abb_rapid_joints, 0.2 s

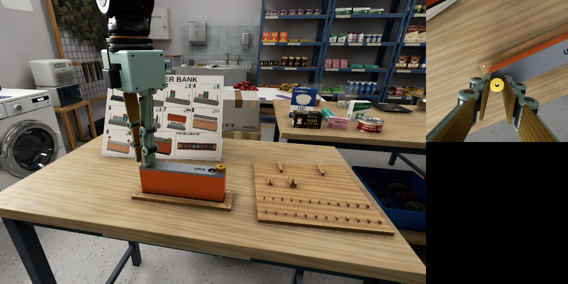R joints 36 58 71 0 51 86, 811 -576 114, 0 0 -100, -85 53 0, 22. Torso joints 223. Base. Camera 552 -119 363, 17 -90 -40, -98 -19 1
MoveAbsJ [36.4,58.3,70.7,0.1,50.9,85.7], vmax, fine, tool0;
g_MoveTo 22.1;
Set_torso [223.0];
Set_base [0.0,0.0,0.0];

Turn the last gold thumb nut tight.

MoveAbsJ [36.4,58.3,70.7,0.0,50.9,105.2], vmax, fine, tool0;
g_MoveTo 16.3;
Set_base [-0.1,0.0,0.0];
